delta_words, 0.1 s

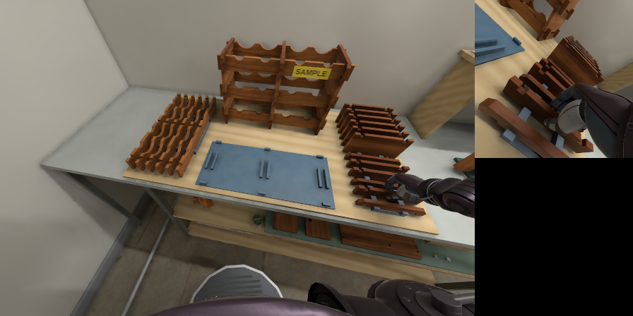R 480 493 251, 0 100 1, 20 -1 98, 6, tips 13 30 104, 20 49 105, 5 49 106, -8 34 51, -18 34 46. Base. Head -3 51. Camera 1340, 0 78 63, 100 0 0

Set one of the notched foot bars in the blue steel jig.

R right 0 tipaway 0 close 6t503523489i498488495m499487494r500500498l500500498 B500500500
